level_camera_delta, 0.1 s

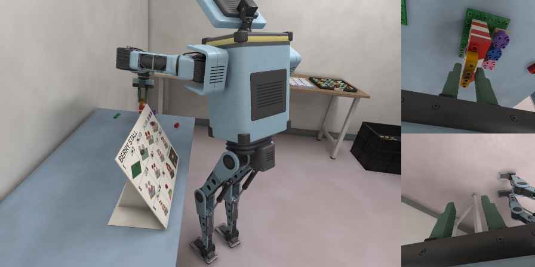R 238 500 1703, 0 100 1, 69 1 -72, 44. L -283 553 1372, -1 96 -28, 100 0 -1, 24. Base. Camera 681, 5 47 88, 100 -9 0

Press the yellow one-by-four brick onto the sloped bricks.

R500498500500500500500 L500498500501500501503 B500500500
